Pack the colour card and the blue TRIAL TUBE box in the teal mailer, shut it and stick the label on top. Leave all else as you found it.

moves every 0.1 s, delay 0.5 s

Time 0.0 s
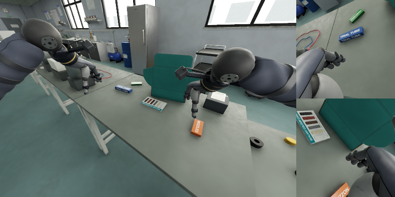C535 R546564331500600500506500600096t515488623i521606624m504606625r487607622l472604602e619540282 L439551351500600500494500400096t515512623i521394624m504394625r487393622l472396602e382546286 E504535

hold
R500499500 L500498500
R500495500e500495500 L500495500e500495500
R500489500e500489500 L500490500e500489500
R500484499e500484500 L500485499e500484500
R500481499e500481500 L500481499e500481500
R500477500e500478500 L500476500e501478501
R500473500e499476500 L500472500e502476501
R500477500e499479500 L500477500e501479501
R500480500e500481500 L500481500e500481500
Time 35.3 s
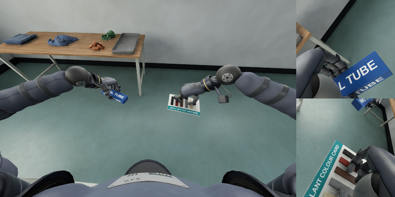C552 R549606325500600500403500525021t516521607i517570608m506545563r490543556l478542551e632561274 L454605342500600500452500412040t515482624i521427626m504427625r488427622l473427610e374561277 E500552

B559503546
B562503548
B565503549
B567503550
B568504553
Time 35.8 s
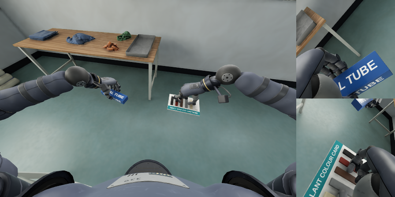C552 R549606325500600500403500525021t516521607i517570608m506545563r490543556l478542551e631561275 L454605341500600500452500412040t515482624i521427626m504427625r488427622l473427610e374561277 E500552

B570504554
B572504554
B573504555
B574504557
R499500500 B575504557
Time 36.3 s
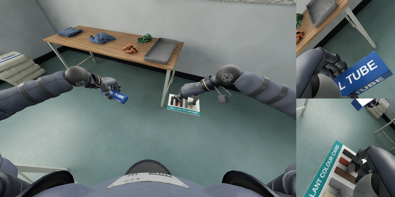C552 R549606325500600500403500525021t516521607i517570608m506545563r490543556l478542551e631561276 L454606341500600500452500412040t515482624i521427626m504427625r488427622l473427610e373561277 E500552

B575505558
B575505559
B576505557
B576504556
B575504557
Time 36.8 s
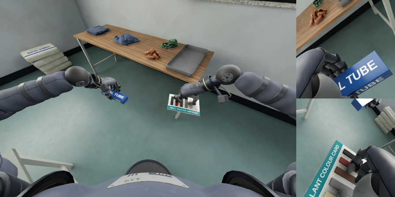C552 R549606325500600500403500525021t516521607i517570608m506545563r490543556l478542551e631561277 L454606341500600500452500412040t515482624i521427626m504427625r488427622l473427610e373561277 E500552

B574505557
B574505556
L498499499 B573504554
B571504552
B569504552
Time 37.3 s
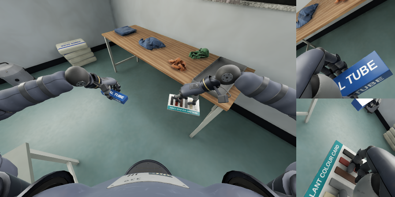C552 R549606325500600500403500525021t516521607i517570608m506545563r490543556l478542551e631561277 L454606341500600500452500412040t515482624i521427626m504427625r488427622l473427610e373561277 E500552

B567504549
B565503547
B563503545
B560503544
B558502542
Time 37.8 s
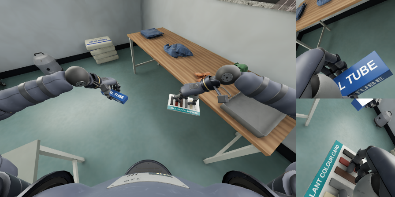C552 R549606325500600500403500525021t516521607i517570608m506545563r490543556l478542551e631561276 L454606341500600500452499412040t515482624i521427626m504427625r488427622l473427610e373561276 E500552

B555502539
B552502537
B548502535
B544501531
B541501529
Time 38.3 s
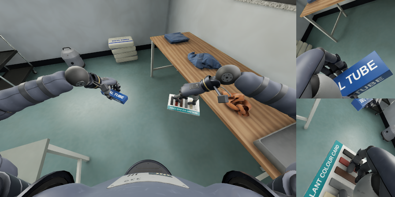C552 R549606325500600500403500525021t516521607i517570608m506545563r490543556l478542551e631561275 L454606341500600500452499412040t515482624i521427626m504427625r488427622l473427610e374561277 E500552

R501499498 B538501527
B534501524
B529500520
L501499499 B525500517
R501499498 B521500515
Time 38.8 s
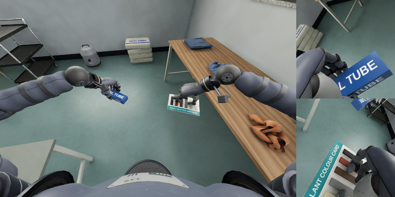C552 R549606325500600500403500525021t516521607i517570608m506545563r490543556l478542551e632561273 L454606341500600500452500412040t515482624i521427626m504427625r488427622l473427610e374561276 E500552

Rt500505497 B518500513
B513500510
B509500508
hold
B502500504
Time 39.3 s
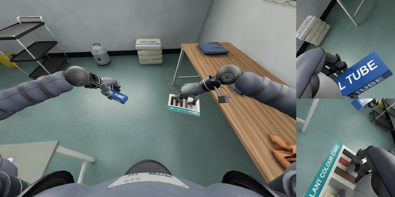C552 R549606325500600500403500525021t516521607i517570608m506545563r490543556l478542551e632561271 L454606341500600500452500412040t515482624i521427626m504427625r488427622l473427610e375561276 E500552

B504500506
B509500509
B513500512
B518500514
B522500516
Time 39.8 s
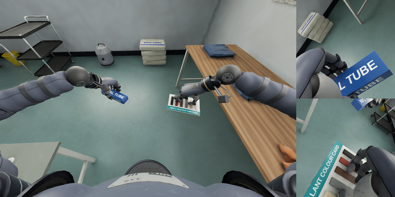C552 R549606325500600500403500525021t517522607i517571608m506545563r490543556l478542551e632561269 L454606341500600500452499412040t515482624i521427626m504427625r488427622l473427610e375561276 E500552

B527500519
B531501522
B534501526
L499500501 B538501528
B542501531
